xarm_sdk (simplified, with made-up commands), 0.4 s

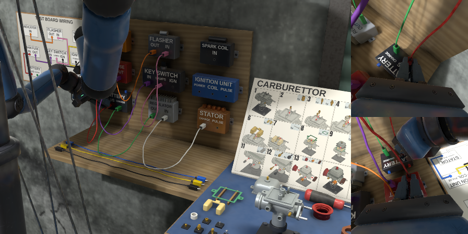R 618 209 235, 64 14 -75, 0 98 17, 12. L 617 218 112, 65 -43 -63, 0 82 -57, 12. Base. Camera -676 -776 677, 83 44 -36, 47 -88 2
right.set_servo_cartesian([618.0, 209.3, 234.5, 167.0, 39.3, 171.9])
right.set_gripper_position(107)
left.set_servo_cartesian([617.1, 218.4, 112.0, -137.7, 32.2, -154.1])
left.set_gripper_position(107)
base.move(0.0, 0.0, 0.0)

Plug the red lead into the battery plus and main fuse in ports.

right.set_servo_cartesian([617.3, 208.4, 234.2, 167.0, 38.8, 172.0])
right.set_gripper_position(242)
left.set_servo_cartesian([617.3, 217.5, 111.7, -137.8, 32.1, -154.1])
left.set_gripper_position(242)
base.move(-0.4, 0.0, 0.0)
